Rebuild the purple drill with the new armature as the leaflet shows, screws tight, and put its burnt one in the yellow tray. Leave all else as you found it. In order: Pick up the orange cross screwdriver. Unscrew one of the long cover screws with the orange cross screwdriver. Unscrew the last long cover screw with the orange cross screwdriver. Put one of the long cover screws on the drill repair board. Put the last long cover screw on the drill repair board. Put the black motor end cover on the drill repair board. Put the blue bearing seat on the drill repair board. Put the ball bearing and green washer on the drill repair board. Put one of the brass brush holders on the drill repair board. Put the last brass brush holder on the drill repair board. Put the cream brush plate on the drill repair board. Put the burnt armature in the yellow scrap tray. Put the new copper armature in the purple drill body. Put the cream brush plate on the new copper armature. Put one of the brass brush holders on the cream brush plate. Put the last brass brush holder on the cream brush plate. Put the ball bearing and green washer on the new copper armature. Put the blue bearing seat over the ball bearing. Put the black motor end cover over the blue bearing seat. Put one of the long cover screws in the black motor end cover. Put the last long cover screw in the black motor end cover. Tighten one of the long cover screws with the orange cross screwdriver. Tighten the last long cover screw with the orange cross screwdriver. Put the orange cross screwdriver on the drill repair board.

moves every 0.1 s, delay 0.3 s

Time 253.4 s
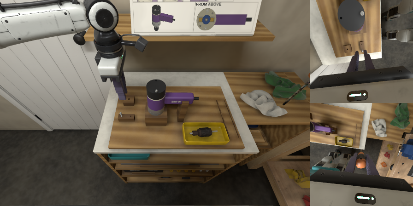C551 R598547316500600500600500501032e633512259 L473602334500600500502500400020e408532295 E500552

L499525500
L500516500
L500508500
hold
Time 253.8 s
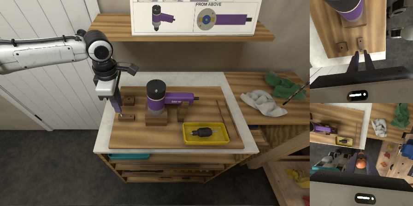C551 R598547316500600500600500501032e633512259 L468620334500600500502500400020e406540294 E500552

hold
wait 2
L500500500
hold
hold
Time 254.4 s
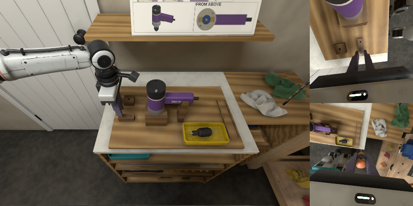C551 R598547316500600500600500501032e633512259 L468623334500600500502500400020e406541294 E500552

L500503500
L500507499
L500508499
L500507500
L499505500
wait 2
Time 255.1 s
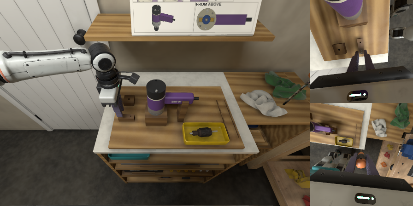C551 R598547316500600500600500501032e633512259 L468625334500600500502500400020e407542294 E500552

L500499500500500500480
hold
hold
hold
hold
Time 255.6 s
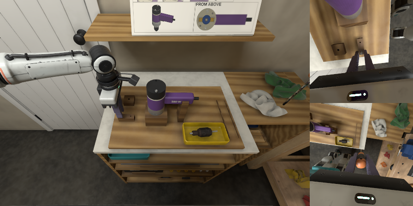C551 R598547316500600500600500501032e633512259 L468626334500600500502500400020e407543294 E500552

hold
L500493500e499493500
L500485500
L501474500
L503464500
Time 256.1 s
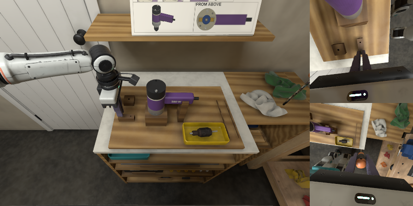C551 R598547316500600500600500501032e633512259 L468626334500600500502500400008e407541294 E500552

L508457500
L512453501e508476504
L518452501
L522454501
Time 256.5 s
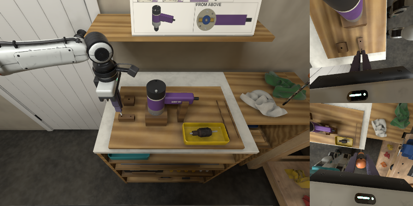C551 R598547316500600500600500501032e633512259 L469613334500600501502501400008e406535294 E500552

L523455502
L524455502
L527458503
L531463506e532479506
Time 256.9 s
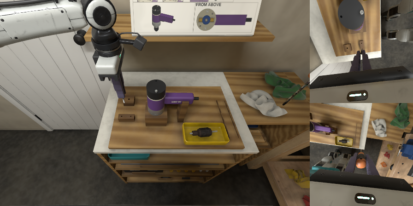C551 R598547316500600500600500501032e633512259 L477591335500600500502500400008e414525297 E500552

L537476512e540484507
L542490516e545493507
L538499516e543500506
L529503513e533502503
